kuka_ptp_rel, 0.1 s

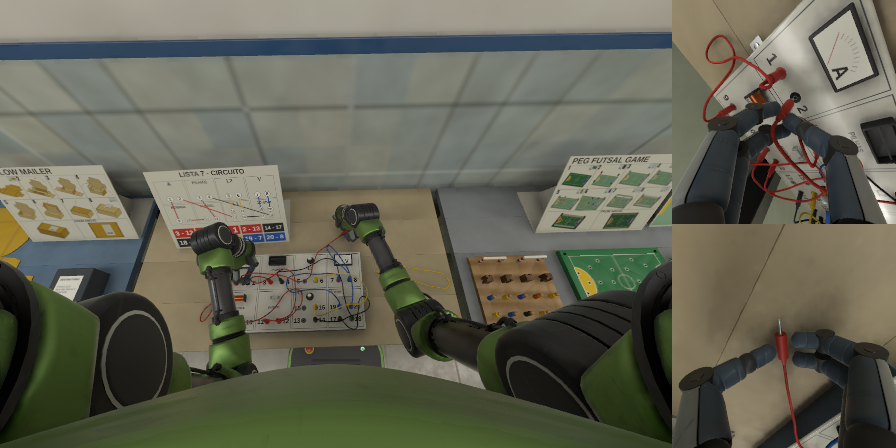R joints -19 7 79 18 -49 152, 535 -37 7, 0 0 -100, -76 -64 0, 15, tips 0 -16 130, 12 15 130, -12 15 130. L joints 17 -13 115 19 -96 131, 331 292 89, -37 13 -92, 72 -59 -37, 0, tips 0 7 143, 12 -12 146, -12 2 141. Torso joints 716. Base. Head 0 62. Camera 96 0 905, 47 0 -88, 0 -100 0

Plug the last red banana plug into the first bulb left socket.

R: PTP_REL {A1 0.02, A2 0.10, A3 -0.53, A4 0.21, A5 0.32, A6 -0.31}
R: GRIP(6.1)
R: SET_thumb({thumb_x 0.0, thumb_y 2.4, thumb_z -0.5})
R: SET_index({index_x 0.0, index_y -2.4, index_z 0.1})
R: SET_middle({middle_x 0.0, middle_y -2.4, middle_z 0.1})
L: PTP_REL {A1 -0.05, A2 -0.01, A3 -0.68, A4 -0.03, A5 0.66, A6 -0.17}
